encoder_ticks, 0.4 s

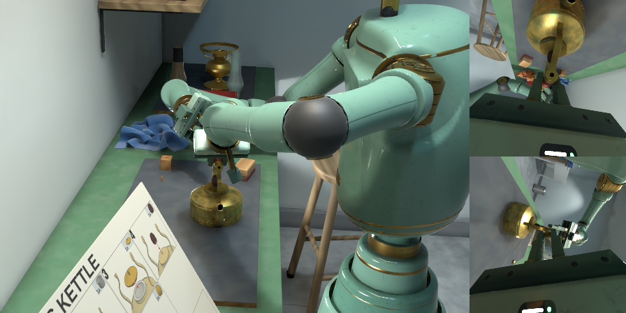R joints 48 9 -21 73 -127 134 117, 464 -29 153, -50 85 -20, -49 -8 87, 14. L joints 108 57 -114 123 -83 35 142, 438 102 151, 12 -71 -69, 99 17 0, 19. Torso joints 284. Base. Camera 360 1313 681, 3 -92 -39, -100 -5 4
2594,2149,1813,2879,608,3568,3385,14,3281,2695,750,3445,1105,2442,3665,19,284,0,0,2048

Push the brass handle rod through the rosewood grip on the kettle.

2594,2149,1813,2878,609,3569,3384,0,3284,2696,751,3446,1106,2446,3665,0,284,0,0,2048
